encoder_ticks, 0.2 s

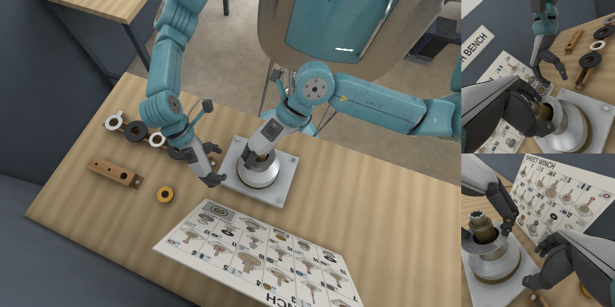R joints 37 30 -35 83 66 -72 7, 477 -147 123, -37 32 -87, 86 47 -19, 55, tips 15 12 125, 22 82 126, 5 82 126. L joints 60 12 -82 103 26 -80 64, 425 -56 170, 1 -1 -100, -92 40 -1, 49, tips 16 -13 124, 20 -79 125, 4 -77 124. Torso joints 438. Base. Camera 643 -20 725, -32 -17 -93, -39 92 -4
2467,2387,1650,2995,2795,1234,2125,55,15,12,125,22,82,126,5,82,126,2735,2189,1119,3222,2343,1142,2774,49,16,-13,124,20,-79,125,4,-77,124,438,0,0,2048

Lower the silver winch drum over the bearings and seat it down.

2471,2385,1650,2989,2796,1233,2122,55,15,11,125,22,82,126,5,82,126,2731,2209,1102,3207,2370,1212,2706,50,15,-16,125,21,-79,125,5,-81,126,437,0,0,2048
